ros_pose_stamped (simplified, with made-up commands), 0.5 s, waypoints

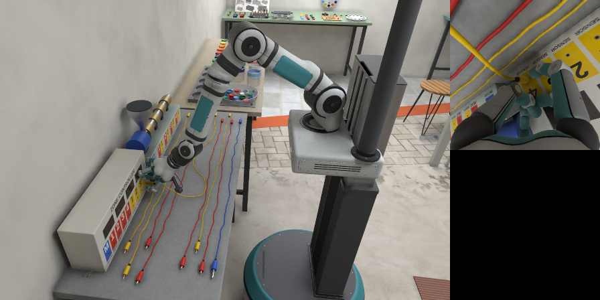R 691 137 48, 69 -4 -72, 72 -5 70, 37, tips 0 28 100, 24 -7 142, 15 20 107, -16 21 108, -21 -7 146. Base. Camera 290 1096 872, 9 -82 -56, -99 -11 0
pose: {position: {x: 0.6909, y: 0.1370, z: 0.0481}, orientation: {x: 0.677, y: 0.633, z: 0.259, w: 0.271}}
gripper: {position: 0.0375}
thumb: {thumb_x: 0.0000, thumb_y: 0.0279, thumb_z: 0.0997}
index: {index_x: 0.0239, index_y: -0.0070, index_z: 0.1418}
middle: {middle_x: 0.0153, middle_y: 0.0202, middle_z: 0.1070}
ring: {ring_x: -0.0162, ring_y: 0.0215, ring_z: 0.1079}
little: {little_x: -0.0210, little_y: -0.0065, little_z: 0.1459}
base: {forward: 0.0000, left: 0.0000, turn_left: 0.000}

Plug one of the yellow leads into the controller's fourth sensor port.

pose: {position: {x: 0.6693, y: 0.1365, z: 0.0466}, orientation: {x: 0.660, y: 0.647, z: 0.267, w: 0.273}}
gripper: {position: 0.0385}
thumb: {thumb_x: 0.0000, thumb_y: 0.0278, thumb_z: 0.1002}
index: {index_x: 0.0224, index_y: -0.0069, index_z: 0.1443}
middle: {middle_x: 0.0160, middle_y: 0.0214, middle_z: 0.1078}
ring: {ring_x: -0.0163, ring_y: 0.0215, ring_z: 0.1079}
little: {little_x: -0.0217, little_y: -0.0069, little_z: 0.1450}
base: {forward: 0.0003, left: 0.0001, turn_left: 0.000}
